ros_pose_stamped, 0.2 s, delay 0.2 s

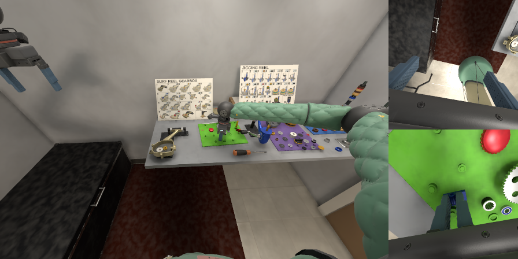R 722 -215 828, 0 0 -100, 94 -33 0, 11. L 603 498 1233, 0 0 -100, 0 -100 0, 110. Base. Head -4 41. Camera 128 -4 1426, 75 -5 -66, -7 -100 0
right_pose: {position: {x: 0.7224, y: -0.2151, z: 0.8279}, orientation: {x: 0.816, y: 0.579, z: 0.001, w: 0.001}}
right_gripper: {position: 0.0111}
left_pose: {position: {x: 0.6028, y: 0.4985, z: 1.2330}, orientation: {x: 1.000, y: 0.000, z: 0.000, w: 0.000}}
left_gripper: {position: 0.1100}
base: {forward: 0.0000, left: 0.0000, turn_left: 0.000}
head: {pan: -0.070, tilt: 0.724}

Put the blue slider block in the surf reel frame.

right_pose: {position: {x: 0.7192, y: -0.2041, z: 0.8820}, orientation: {x: 0.689, y: 0.724, z: 0.002, w: 0.002}}
right_gripper: {position: 0.0000}
